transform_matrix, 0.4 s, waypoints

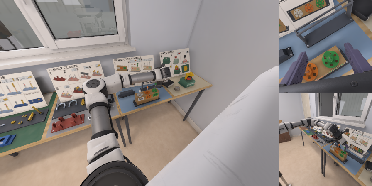R 670 -492 198, 58 -35 -73, -52 -85 -1, 70. Base. Camera 239 -46 639, 61 -41 -68, -55 -83 0
matrix: 0.619 -0.525 0.584 0.670 -0.392 -0.851 -0.349 -0.492 0.680 -0.013 -0.733 0.198; gripper: 0.070
base: 0.000 0.000 0.000

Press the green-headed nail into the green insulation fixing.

matrix: 0.617 -0.524 0.587 0.659 -0.393 -0.851 -0.348 -0.486 0.682 -0.016 -0.731 0.266
